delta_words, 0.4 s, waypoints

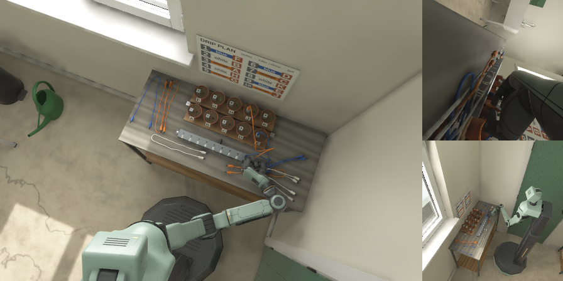R 204 1464 285, 16 34 93, -98 -2 18, 1, tips 23 40 128, 25 68 131, 8 53 90, -13 48 80. Base. Camera 1519, 0 97 24, 100 0 0

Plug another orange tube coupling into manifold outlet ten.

R right 0 close 1t503524486i505477486m500500493r500500494 B500500500
